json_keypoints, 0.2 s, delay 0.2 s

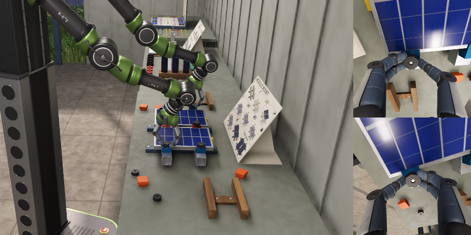R 520 14 99, 1 0 -100, 99 12 1, 20, tips 0 -19 144, 12 18 145, -12 19 146. L 506 462 101, 1 -1 -100, -99 -15 0, 20, tips 0 18 144, 12 -18 146, -12 -20 146. Base. Camera 951 -1322 845, -26 88 -41, 95 30 5
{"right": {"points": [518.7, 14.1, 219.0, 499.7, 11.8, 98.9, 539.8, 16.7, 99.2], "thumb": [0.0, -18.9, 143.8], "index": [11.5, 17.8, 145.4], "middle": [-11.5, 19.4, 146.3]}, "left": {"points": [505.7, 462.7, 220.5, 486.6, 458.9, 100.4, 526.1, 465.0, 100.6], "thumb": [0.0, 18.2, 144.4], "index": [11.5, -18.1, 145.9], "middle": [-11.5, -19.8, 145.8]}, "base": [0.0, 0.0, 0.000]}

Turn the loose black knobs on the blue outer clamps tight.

{"right": {"points": [521.5, 15.0, 221.0, 513.9, 25.5, 101.0, 529.6, 5.4, 101.0], "thumb": [0.0, 11.7, 127.3], "index": [11.5, -6.6, 134.8], "middle": [-11.5, -8.5, 134.1]}, "left": {"points": [507.8, 464.2, 222.1, 499.8, 474.0, 102.1, 515.8, 454.6, 102.1], "thumb": [0.0, -13.0, 127.0], "index": [11.5, 6.2, 135.4], "middle": [-11.5, 5.4, 135.3]}, "base": [0.1, 0.0, 0.000]}
